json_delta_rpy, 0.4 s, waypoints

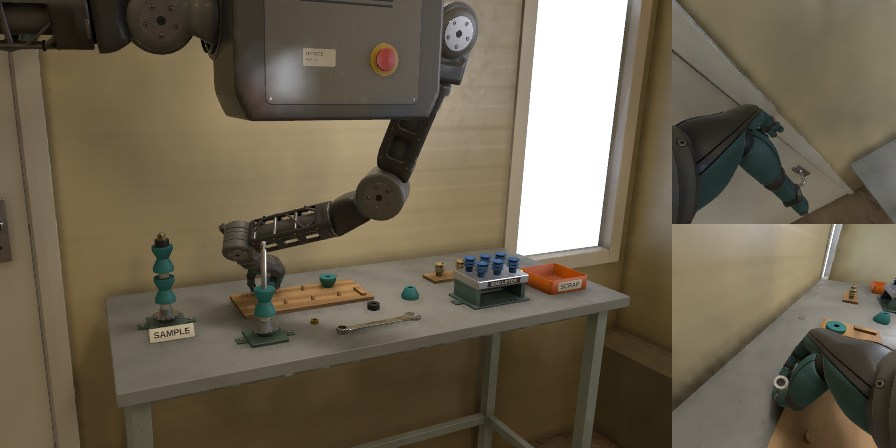R 468 -25 15, 49 8 -87, 17 -99 0, 10, tips 16 28 123, 16 62 124, 7 44 72, -10 40 64. L 456 444 598, 0 0 -100, -100 0 0, 96, tips 15 12 123, 21 -106 124, 4 -106 125, -13 -107 122. Base. Camera -863 361 509, 89 -40 -23, -41 -91 1

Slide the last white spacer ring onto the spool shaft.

{"right": {"position": {"x": -0.7, "y": 0.3, "z": 0.3}, "rotation": {"roll": 0.1, "pitch": 0.1, "yaw": 0.1}, "grip": 0.23, "thumb": {"thumb_x": -0.5, "thumb_y": -5.9, "thumb_z": 1.5}, "index": {"index_x": -1.4, "index_y": 10.2, "index_z": 1.5}, "middle": {"middle_x": 0.0, "middle_y": 0.0, "middle_z": 2.7}, "ring": {"ring_x": 0.0, "ring_y": 0.0, "ring_z": 2.7}}, "left": {"position": {"x": -0.2, "y": 0.1, "z": 0.0}}, "base": {"forward": 0.0, "left": 0.1, "turn_left": 0.0}}
